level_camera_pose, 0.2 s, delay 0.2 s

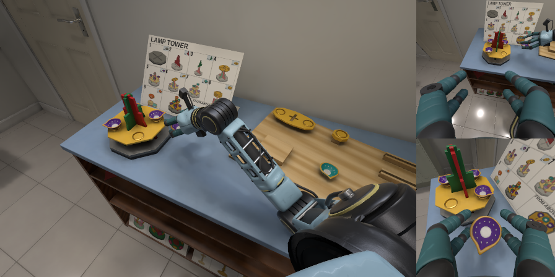R -98 422 496, -56 58 59, 72 -1 69, 47, tips 19 -31 131, 19 32 131, -19 31 132, -19 -32 132. L -446 257 213, 22 57 79, 96 1 -27, 64, tips 19 40 131, 19 -40 131, -19 -40 131, -19 40 131. Base. Head -34 45. Camera 1352, 0 71 71, 100 0 0
R476605374444558559572499569047t500500500i500500500m500500500r500500500 L389564303522557579596501473064t500500500i500500500m500500500r500500500 B500500500 E500500

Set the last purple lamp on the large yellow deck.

R447604373453558567581499558047m500498500r500502499 L388564303522557579596501473063
